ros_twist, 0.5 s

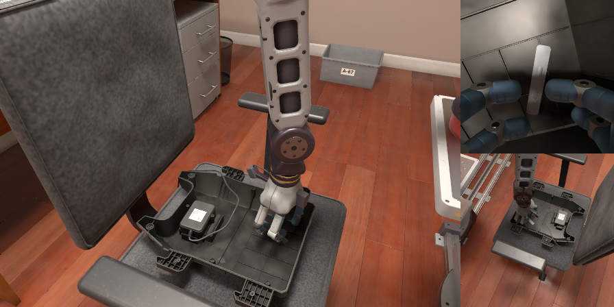R 656 146 493, 0 1 -100, -27 -96 -1, 19, tips 19 -20 130, 18 14 130, -18 42 147, -18 -14 130. Base. Camera 552 634 1085, 33 -72 -61, -91 -41 -1

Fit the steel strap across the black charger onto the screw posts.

twist: {linear: {x: -0.002, y: -0.001, z: -0.021}, angular: {x: 0.00, y: -0.01, z: 0.01}}
gripper: {position: 0.017}
thumb: {thumb_x: 0.000, thumb_y: 0.005, thumb_z: 0.006}
index: {index_x: 0.000, index_y: 0.018, index_z: 0.009}
middle: {middle_x: 0.000, middle_y: 0.001, middle_z: -0.028}
ring: {ring_x: 0.000, ring_y: -0.018, ring_z: 0.009}
cmd_vel: {linear: {x: 0.000, y: 0.000}, angular: {z: 0.000}}
